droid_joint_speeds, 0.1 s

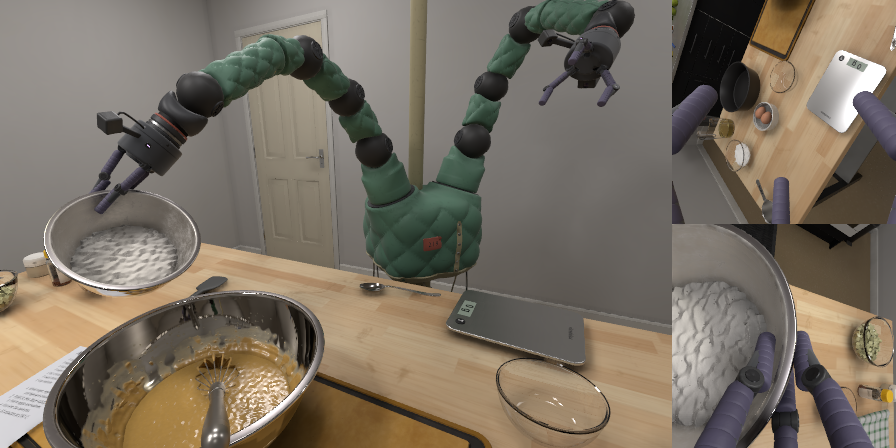R joints 46 16 19 64 120 -32 -14, 461 -821 1199, 22 -71 -67, -3 -69 72, 16. L joints -9 -3 17 97 37 46 75, 525 29 1339, 36 -73 -58, -92 -18 -34, 102. Torso joints 302. Camera 1083 -587 1311, -93 23 -29, 26 96 -5

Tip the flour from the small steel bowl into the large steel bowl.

[-0.36, 0.29, -0.03, -0.30, -0.65, -0.42, -0.05, 1.00, 0.00, 0.00, 0.00, 0.00, 0.00, 0.00, 0.00, 0.00, 0.000]
